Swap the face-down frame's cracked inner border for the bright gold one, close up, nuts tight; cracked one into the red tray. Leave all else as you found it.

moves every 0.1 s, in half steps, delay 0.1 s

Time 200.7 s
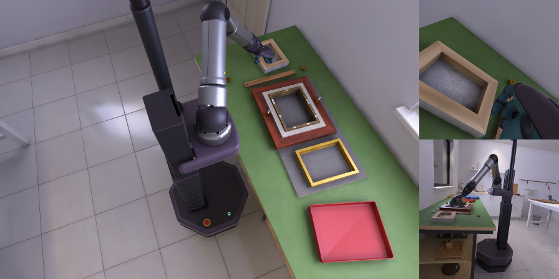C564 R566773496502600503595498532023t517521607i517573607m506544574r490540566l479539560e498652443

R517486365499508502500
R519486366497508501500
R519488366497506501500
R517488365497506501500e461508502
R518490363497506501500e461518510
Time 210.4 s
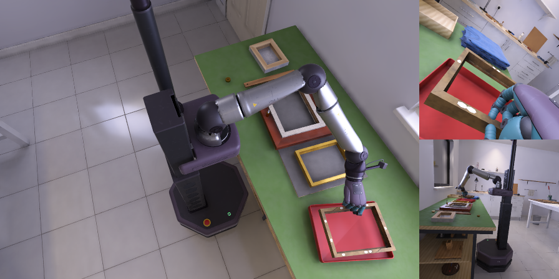C564 R635772303502597474499474403000t516539604i518561609m506546563r490543556l478542551e578675389

hold
hold
hold
R497498501
R496498503t507525483i509467467
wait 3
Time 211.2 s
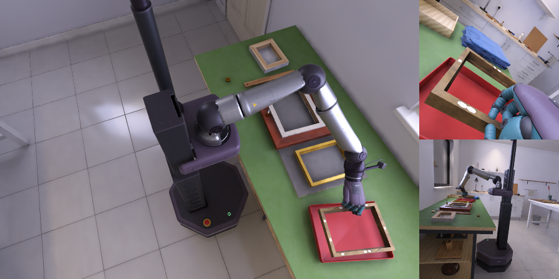C564 R634772304502596474499474403000t517539604i518561609m506546563r490543556l478542551e578675390

R504514500504500502500
R510530498507500504500
R508542497510500503500
R504542496511498501500
R501538494516498499500
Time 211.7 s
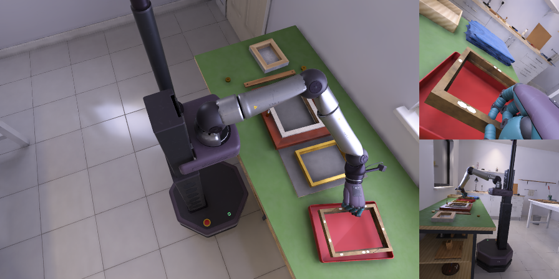C564 R636778303500598479500479402000t517539604i518561609m506546563r490543556l478542551e580678385

R499536493525500499500
R497532487538500501500
R498528486547500499500
R501520485549500500500
R500516487545500500500
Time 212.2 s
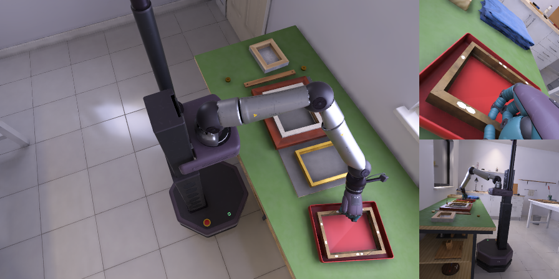C564 R636786302500600506500506400000t518538606i518561608m506546563r490543556l478542551e580673366

R500508491530500499500
hold
R498498499505500498500t505527480i509469471
hold
hold
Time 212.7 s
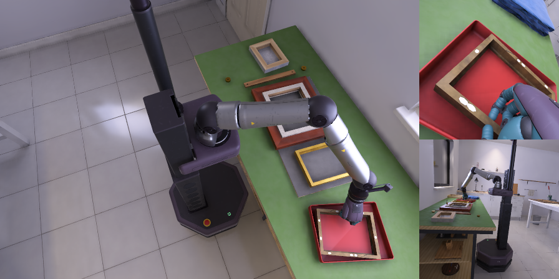C564 R636787301500598518501518402001t519537606i518560607m506546563r490543556l478542551e578671356

hold
R497500501t502516491i504481488
Rt499500500i500499500
R497498501t500498500i500502500
Rt500496501i499505500
Rt500492501i499507500m500499503r500499502l500499501
Rt499493501i499505500m500499506r500496504l501497503
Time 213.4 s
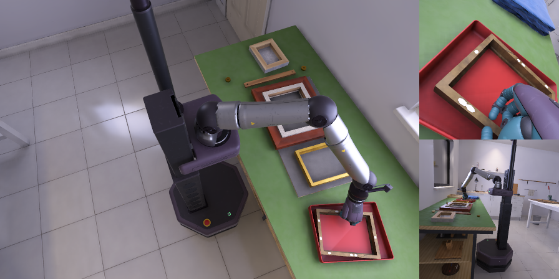C564 R636787301500598519500519402007t519532607i518564607m506545563r490543556l478542551e578671356

Ri500502500r500499505l501498505
Rt499498499m500500506r500499503
R497492501t499499499m500499505r500501505l500500502
R497480501m500499505l500500503
R498460504
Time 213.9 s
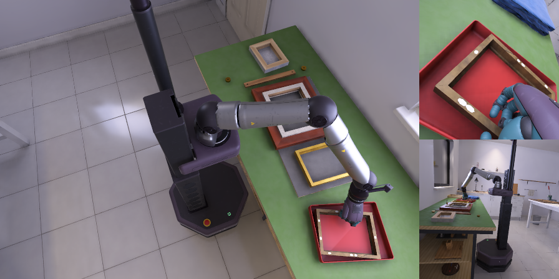C564 R636786301500598519500519402012t518527607i518566607m506544573r490541563l478539556e578670356

R496440507r500500502l500500503
R494436530497498501500e482448522
R488450563493494501500r500499501
R484470588489490499500r500499501
R485486591489490499500
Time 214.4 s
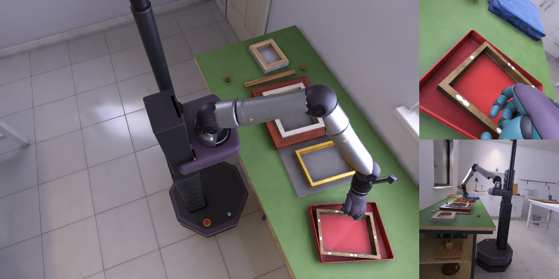C564 R635776310500599516503516401012t518527607i518566607m506543574r490541566l478539559e575661363

R487494570491494500500
R491498540
hold
hold
hold
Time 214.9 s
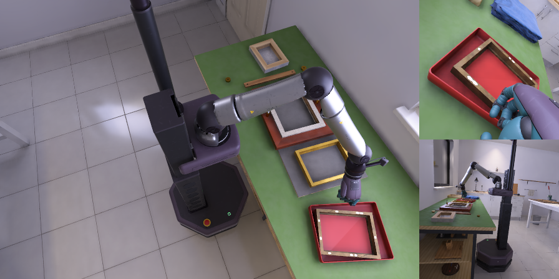C564 R634775319500599512505512401012t518527607i518566607m506543574r490540566l478539559e574659372

Ri500500501
Rt500497504i499504507m499500505
Rt500487513i500516515m499505523
Rt500473517i503530516m498524542
Rt499466512i504531509m499555544
Rt499474504i505518503m499552528
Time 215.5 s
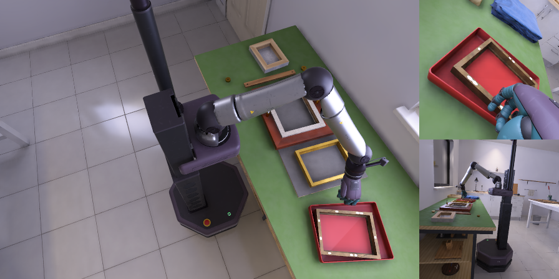C564 R634775319499599512505512401065t517501625i519597626m503567618r490540566l478539559e574659372

Rt498486499i504509499m503539508
Rm502517499
hold
R498498504t499505501i501494500m500495499
R494496521500498500500t499511501i500488501m500488500
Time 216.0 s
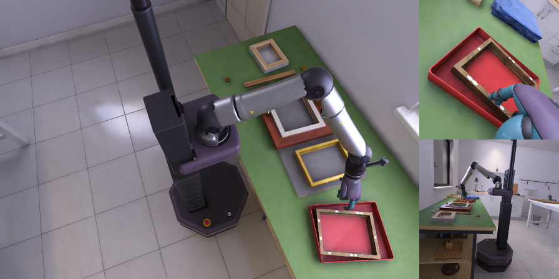C564 R634775319499599512505512401096t515489623i523603625m506605625r490540566l478539559e574659372

R491494545498498499500t500515501i500487500m500488500
R486490576494494499500t500513500i500488500m500488500
R483486599489492499500t500512500i500488500m500488500
R479484617487490500500t500513500i500488500m500488500
R477482625485488499500t500513500i500488500m500488500
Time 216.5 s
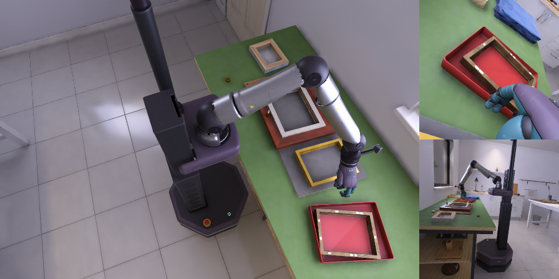C564 R631773335500600507510507401058t515510624i523582625m506584625r490540566l478539559e571656387

R476482631483486498500t500511500i500488500m500488500
R476484631481486497500t500509500i500488500m500488500e449498613
R476486631481486497500t500509500i500495500m500490500
R477488630483486498500t500503500i500496500m500495500
R477494625483486498500t500503500m500497500
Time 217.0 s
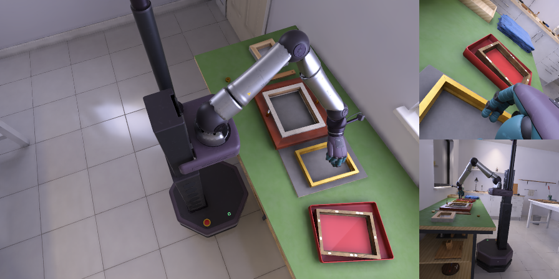C564 R627770363501600494520494402029t515524625i523568625m506568625r490540566l478539559e560655411

R480504615486488497500t500503499i500497499m500498499
R484524580490492497500t501517495i499491497m500491497r500500498l501500499
R492540543495496497500t500506498i500497499m500497499r500500499l501500500
R495536513t501514496i499493499m500494498r500500498l501500498
Rt500497501i500503501m500502501r500500501l500500501
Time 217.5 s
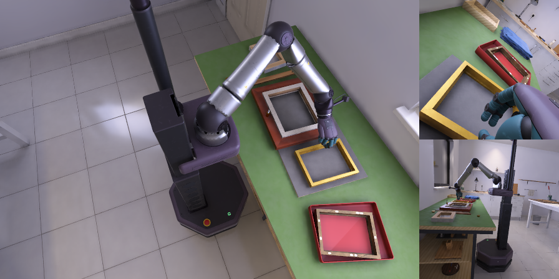C564 R624775379504599486525486404011t516535621i523561624m506562623r490540565l479539558e554662424

Rt499492503i501505502m500505502
hold
Ri501503501
R499500497
hold
hold
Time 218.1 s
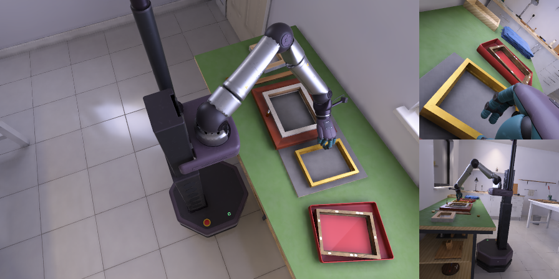C564 R624775379504599487526486404024t515527624i524566626m506567625r490540566l479539559e554663424

R500500496
hold
hold
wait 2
R498510499
R498520504
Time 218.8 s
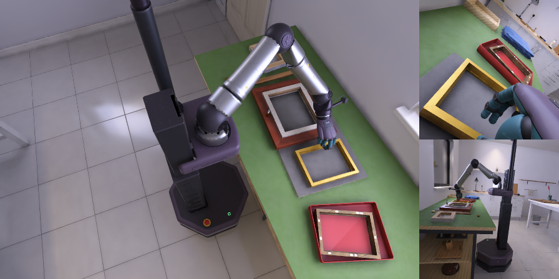C564 R624776379504599487526486404024t515527624i524566626m506567625r490540566l479539559e554663424

R498532504500498500500
R498534504
R497532501
R498524499
R498514499
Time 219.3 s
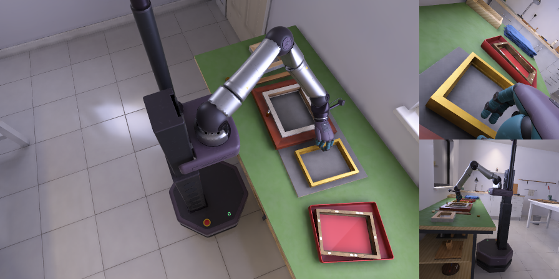C564 R624783380504599486526486405024t515527624i524566626m506567625r490540566l479539559e556668426

R499506497
hold
hold
Rt500506500i500494500m500495500
hold
Ri500494500m500495500
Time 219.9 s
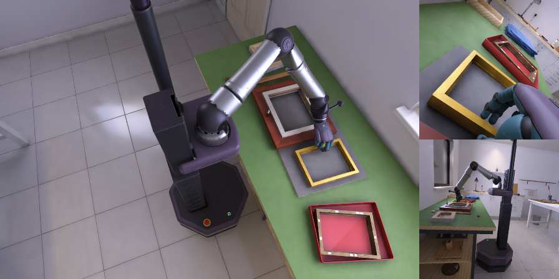C564 R624784380504599487526486405016t515531625i524562626m506563625r490540566l479539559e556669426

Rt500505500i500494500m500495500
Rt500504500i500494500m500495500
Rt500503500i500493500m500495500
Ri499497499m500499499
Rt503525490i497486494m500489494r500500499l500500499
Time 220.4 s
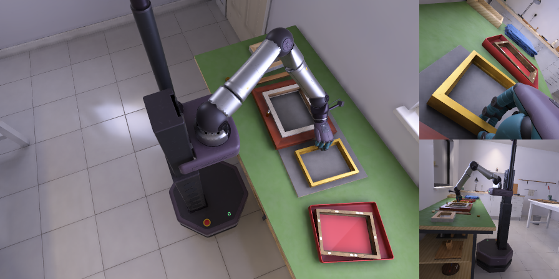C564 R624783379504599487526486405009t515534625i524557626m506558625r490540566l479539559e556669426

R498500499t507546473i494476487m499479487r500500497l500500497
Rt511556456i492468481m498472481l501500497
Rr500500497
R498496499496500500500i492467480m498472481r500500497l501501498
R498490499494500499500l501501498
R498482499492500498500r500500497l500500498
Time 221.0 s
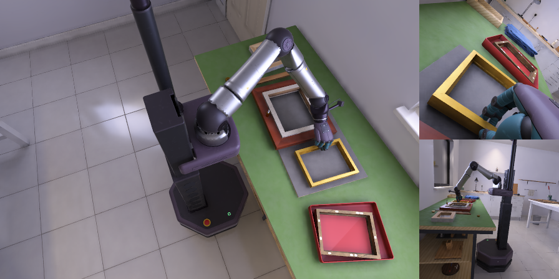C564 R624783380504599485526485405005t515537624i524557626m506557625r490540561l479540556e555670427

R498474499492500498500t511553458r500500497l500500498
R499462497
R499452497r500501498l500501498
R499450497e490462488
R497458496
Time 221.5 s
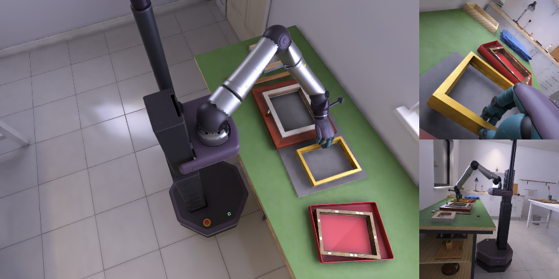C564 R624776380505598482526481405005t515537624i524557626m507558625r490541558l479540553e552665427

R499474497r499501499l500501499
hold
hold
Rm497471480r500501499
hold
hold
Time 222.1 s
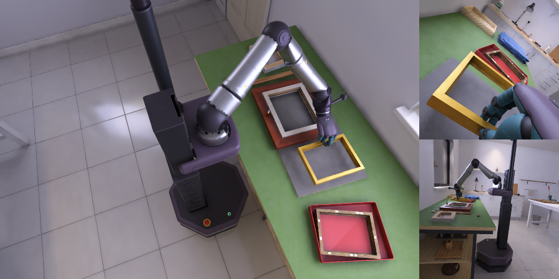C564 R624772380505598482526481405005t515537624i524557626m507558625r490542556l478542551e552662426

R499484497
R498468499
R494450504498496499500
R487440509498490499500
R476446521498480499500
R463460533501470498500
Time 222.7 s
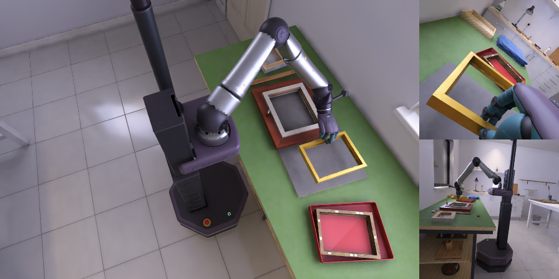C564 R623764381506598481529481406005t515537624i524557626m507558625r490542556l478542551e546655426

R453474544501460498500
R449482548498456499500
R448486550498456499500
R449490548498456499500
R449492548501456498500
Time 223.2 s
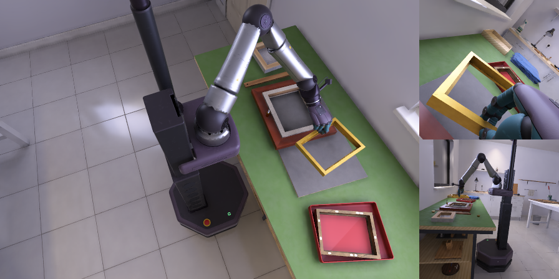C564 R613759391511598484555480419005t515537624i524557626m507558625r490542556l478542551e530648432

R447494547501454498500
R447496547499454497500
R449496548499454497500
R449498548499456497500
R449498548501456498500
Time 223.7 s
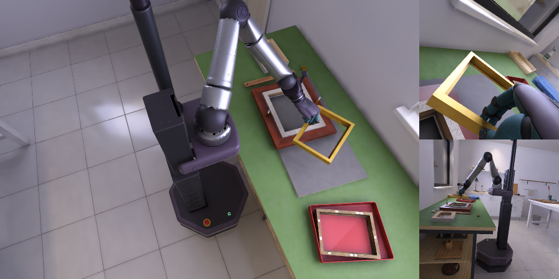C564 R603759402517598489579479443005t515537624i524557626m507558625r490542556l478542551e510651441

R447498547501456498500
R449498548501454498500
R449498548501454498500e383586537
R449500548501454498500e384594531
R449500548501454498500e392596519
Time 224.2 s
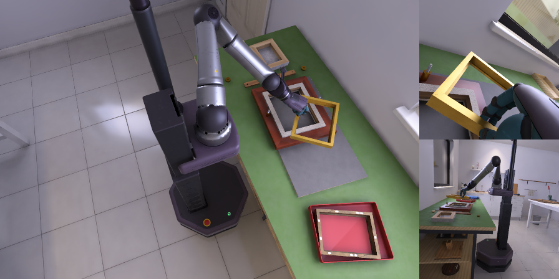C564 R592759413521598496594479472005t515537624i524557626m507558625r490542556l478542551e486665449

R449500548501454498500e401592510
R451502549501456498500e410586501
R451504549501456498500e420582495
R452510545501456498500e432578492
R457514541503460499500e448572492
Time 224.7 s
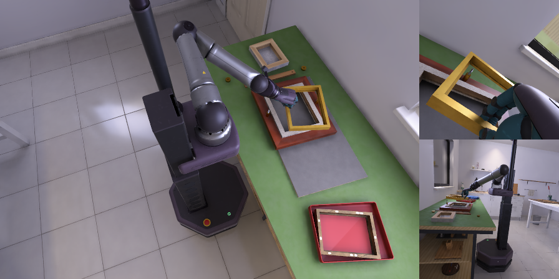C564 R581760425521598503598479504005t515537624i524557626m507558625r490542556l478542551e467684450

R467528530503470499500
R477542520503480499500
R488544510
R495538502
R499524497500498500500
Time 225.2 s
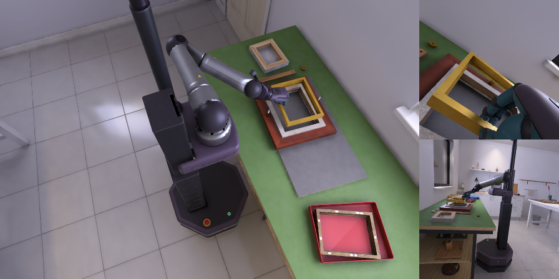C564 R575767430521597508595478522005t515537624i524557626m507558625r490542556l478542551e462697449

hold
hold
hold
hold
R501498498501500498500
hold
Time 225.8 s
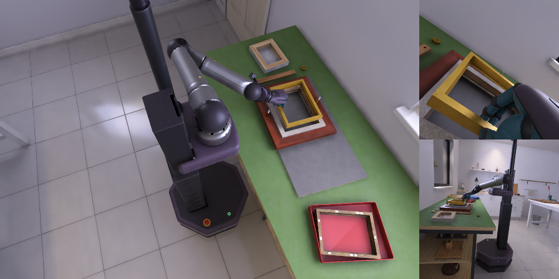C564 R575769430520598508595478522005t515537624i524557626m507558625r490542556l478542551e462699449

Rt511552459r500501499e505480503
R498498499e518454505
Re526438506
Re529434506
R500502496501500498500e527454505
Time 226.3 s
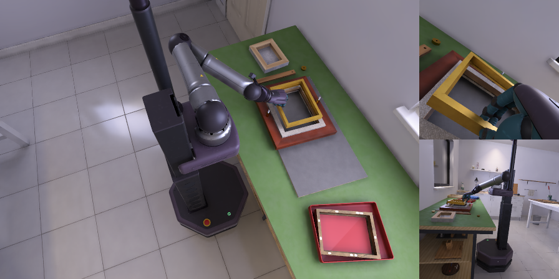C564 R575769431521597508595478522005t515537624i524557626m507558625r490543556l478542551e466690451

R500510496503500495500e505496503
R501516494504502493500e496528500
R500520496504500493500e491540500
R499518493
R496514489
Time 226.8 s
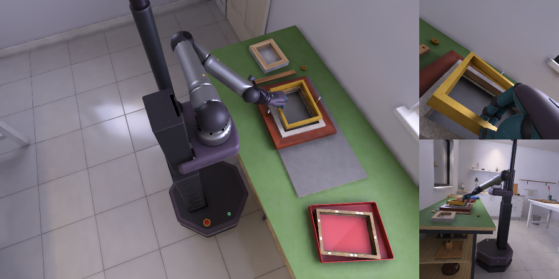C564 R575773430524597510594474522005t515537624i524557626m507558625r490543556l478542551e467693451

R494508486
R490504484
R491502482
R492500485
R494502490499500502500
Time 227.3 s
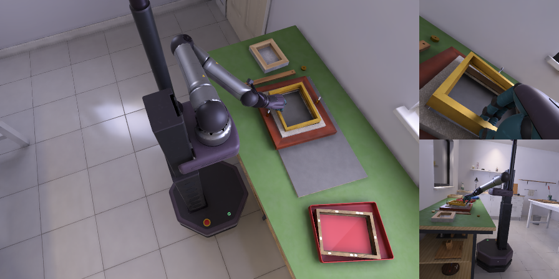C564 R574774427524596511594474522005t515538624i524557626m507558625r490543556l478542551e466695451

R496506494495502502500
R497510496491502500500t511552460i491466479m497470480
R498512499490500502500
R499510502489500504500
R501506503492500507500
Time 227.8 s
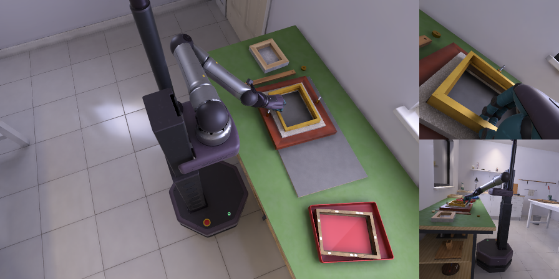C564 R574776428523597506594476523004t515538624i525557626m507558625r490543556l478542551e467694451

R501504503494500508500
R503502504496500507500
R504502502498500508500
R505504503501500507500
R506504501502500505500
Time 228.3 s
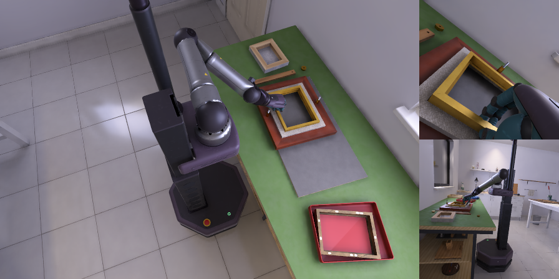C564 R574777428517599503596483523005t515537624i525556626m507558625r490543556l478542551e472687452

hold
hold
hold
R501498498
hold
hold
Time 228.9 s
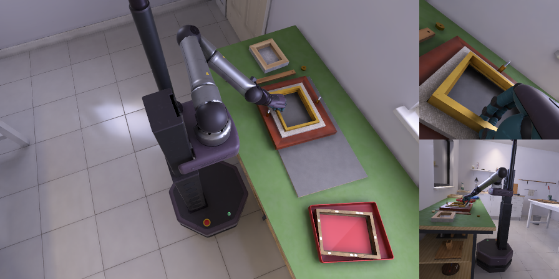C564 R574777428515599503596484523005t515537624i525556626m507558625r490543556l478542551e474685453

hold
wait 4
R499500497500500500500t508544474i493473486m498476486
R501502498t503517494i498490496m499491496
R502504501t500499500i500501500m500501500
Rt500497500i500503500m500503500
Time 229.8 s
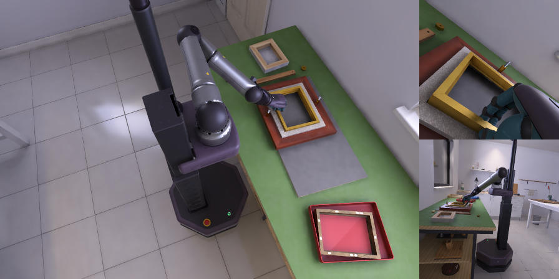C564 R575776428515599503596484523006t515537624i525557626m506558626r490543556l478542551e475685453

Rt500495500i500505500m500505500
Rt500486500i500513499m500514499r500498504l500499501
Rt501485500i499511499m500510499l501498505
Rt501484501i499507500m500505500r500498507l500499504
Rt501486502i499501500r500500504l500499503
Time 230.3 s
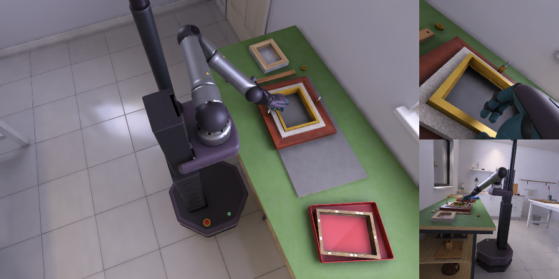C564 R575777428516599503596484523026t515529622i524570625m506571625r490541559l479540554e475685453

Rt501487502r500500502l500500502
Rt501487502m500499500r500500502
Rl500500502
R496502498t500488503r500500502
R496492498t500488503r500500502l500500502
R496478500
